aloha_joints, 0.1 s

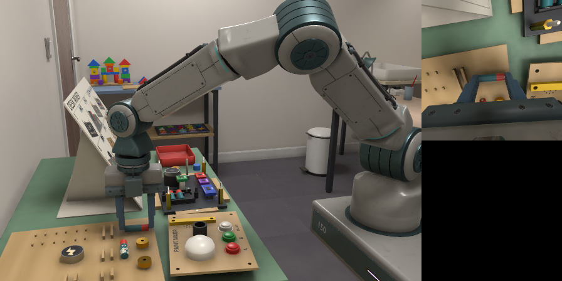R joints -25 47 -50 94 41 59 58, 602 -78 27, 0 0 -100, -99 11 0, 49. Torso joints 434. Base. Camera 640 666 423, -25 -93 -29, -97 26 0
[-0.434, 0.818, -0.872, 1.640, 0.711, 1.026, 1.010, 0.44, 0.434, 0.000, 0.000, 0.000]

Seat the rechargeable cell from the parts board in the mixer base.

[-0.437, 0.812, -0.876, 1.637, 0.705, 1.033, 1.014, 0.35, 0.434, 0.000, 0.000, 0.000]
